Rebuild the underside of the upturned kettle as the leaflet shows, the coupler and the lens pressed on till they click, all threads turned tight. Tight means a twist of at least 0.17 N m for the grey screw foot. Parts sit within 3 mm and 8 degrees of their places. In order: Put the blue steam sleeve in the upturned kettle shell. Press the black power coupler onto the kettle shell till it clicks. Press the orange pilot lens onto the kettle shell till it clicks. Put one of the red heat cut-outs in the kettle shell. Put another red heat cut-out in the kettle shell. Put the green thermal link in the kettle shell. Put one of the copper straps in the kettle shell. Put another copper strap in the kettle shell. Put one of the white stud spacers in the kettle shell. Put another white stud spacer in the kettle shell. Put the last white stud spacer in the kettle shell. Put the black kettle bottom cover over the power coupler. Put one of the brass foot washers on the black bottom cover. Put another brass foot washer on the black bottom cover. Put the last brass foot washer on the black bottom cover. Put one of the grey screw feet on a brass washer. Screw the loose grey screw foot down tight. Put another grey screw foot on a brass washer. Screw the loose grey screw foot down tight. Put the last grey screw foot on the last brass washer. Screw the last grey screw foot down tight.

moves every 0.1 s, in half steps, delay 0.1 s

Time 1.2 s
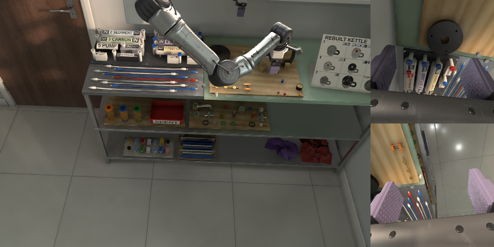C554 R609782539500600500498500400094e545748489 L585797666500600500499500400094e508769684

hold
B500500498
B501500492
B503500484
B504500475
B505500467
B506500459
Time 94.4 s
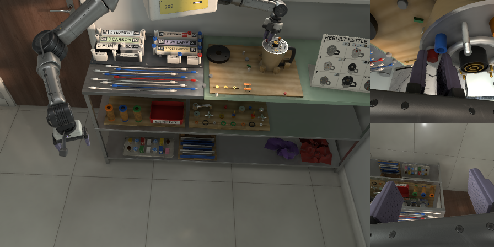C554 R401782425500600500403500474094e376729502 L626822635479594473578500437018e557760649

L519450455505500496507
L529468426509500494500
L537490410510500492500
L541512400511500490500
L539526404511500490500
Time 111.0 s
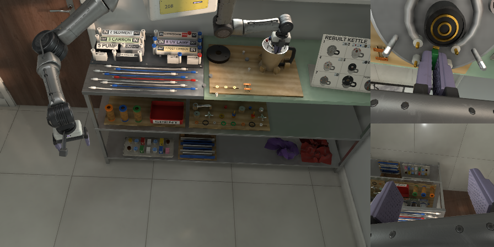C554 R401782425500600500403500474094e376729502 L638826615500600500600500497007e556782611

hold
hold
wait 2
L500478500500502500500
L496458495500506500500
L481446485500526500500
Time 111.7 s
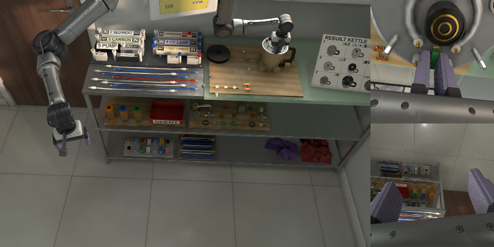C554 R401782425500600500403500474094e376729502 L638825615500600500600500496011e556782612

L460456469500546500511
L442492457500566500500
L433532449500578500500
L431564448499580502500
L436580451499574502500
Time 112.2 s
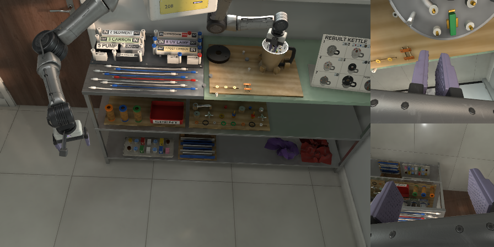C554 R401782425500600500403500474094e376729502 L627819607500600501589500454019e546779618

L440588453500570500500
L441588455498568499500
L442588457498568499500
L444586458500568500500
L445582460500564500500
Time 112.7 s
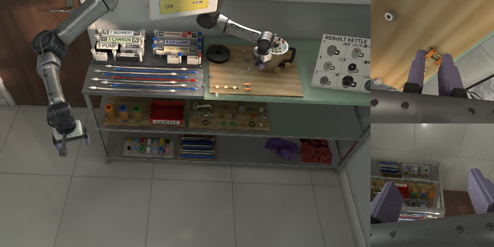C554 R401782425500600500403500474094e376729502 L611841595500600500543500410022e537775622

L450576460499558502500
L462558470499544502500
L475538479500530500500
L489518491500516500500
hold
